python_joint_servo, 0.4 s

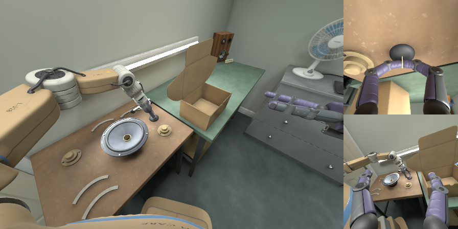R joints 25 57 10 136 -49 17 -159, 371 -174 354, 41 91 -7, 84 -41 -36, 126, tips 0 -74 146, 0 74 147. L joints 91 26 -103 61 -57 10 -13, 557 218 18, 22 -27 -94, 78 62 0, 0, tips 0 11 130, 0 -4 130. Torso joints 412. Base. Head 12 45. Camera 110 16 523, 68 15 -71, 21 -98 0
right.servo_j([0.441, 1.003, 0.180, 2.374, -0.863, 0.290, -2.775])
right.gripper.move(0.126)
right.move_thumb(0.000, -0.074, 0.146)
right.move_index(0.000, 0.074, 0.147)
left.servo_j([1.581, 0.447, -1.791, 1.063, -0.994, 0.170, -0.222])
left.gripper.move(0.000)
left.move_thumb(0.000, 0.011, 0.130)
left.move_index(0.000, -0.004, 0.130)
torso.move(0.412)
base.move(0.000, 0.000, 0.000)
head.move(0.211, 0.791)

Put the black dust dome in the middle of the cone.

right.servo_j([0.436, 1.002, 0.181, 2.374, -0.863, 0.289, -2.778])
left.servo_j([1.664, 0.497, -1.762, 1.172, -1.072, 0.171, -0.169])
left.move_thumb(0.000, 0.008, 0.128)
left.move_index(0.000, 0.000, 0.127)
torso.move(0.413)
